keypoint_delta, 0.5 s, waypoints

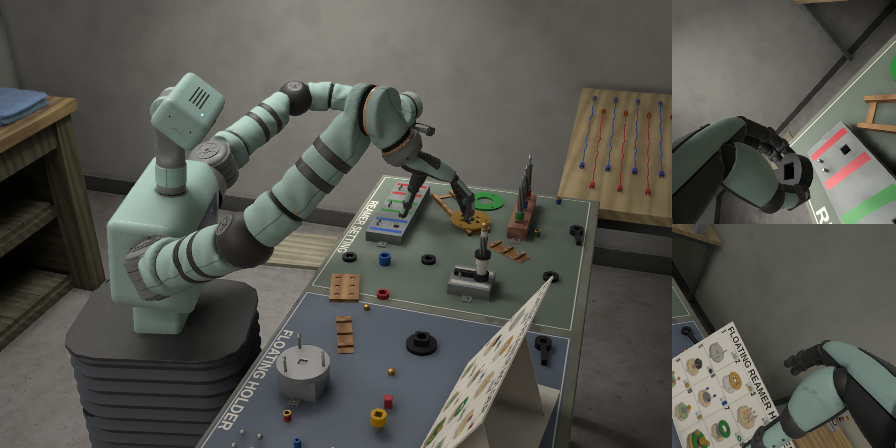R 138 585 1075, 0 100 0, 100 0 -9, 81, tips 13 -10 103, 18 89 104, 3 90 105. L 163 892 1982, -13 99 2, -19 0 -98, 29, tips 13 -18 104, 20 -60 105, 5 -59 105. Base. Camera 1952, -2 49 87, 100 3 0

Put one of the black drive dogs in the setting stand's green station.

R501500500499500499499501499t500500500i500500500m500500500 L503581449513501503484501475t502478494i498512497m500511496 B500500500
